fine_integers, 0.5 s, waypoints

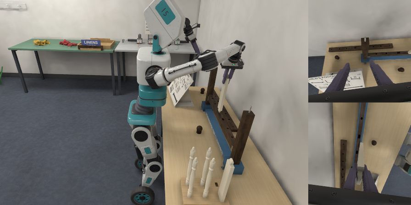R 525 -66 433, -1 26 -97, -100 1 1, 18. L 399 323 520, 50 5 -86, 9 -100 -1, 65. Base. Camera 36 -1308 958, 1 87 -49, 100 0 3
52491,-6589,43331,-20754,20942,2828,1753,39872,32295,51952,-30021,-1357,-8081,6479,0,0,0

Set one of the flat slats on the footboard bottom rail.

54347,-11,41808,-20750,20905,2704,0,39864,32305,51953,-30037,-1352,-8086,6479,-17,0,1
